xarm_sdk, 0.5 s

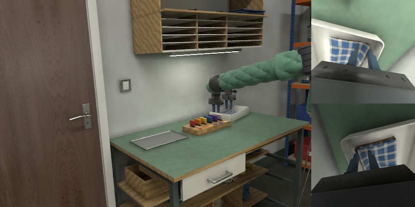R 997 -301 845, 0 0 -100, -97 -22 0, 27. L 952 -93 844, 0 0 -100, 97 23 0, 27. Base. Camera -427 1423 1346, 81 -55 -19, -57 -82 -6
right.set_servo_cartesian([997.1, -301.1, 845.0, -179.8, 0.1, -77.0])
right.set_gripper_position(212)
left.set_servo_cartesian([951.6, -92.8, 843.9, -179.8, -0.2, 103.1])
left.set_gripper_position(212)
base.move(0.0, 0.0, 0.0)

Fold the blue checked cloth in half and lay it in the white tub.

right.set_servo_cartesian([997.0, -301.0, 878.9, -179.7, 0.1, -77.0])
left.set_servo_cartesian([952.1, -93.3, 876.5, -179.8, -0.1, 103.2])
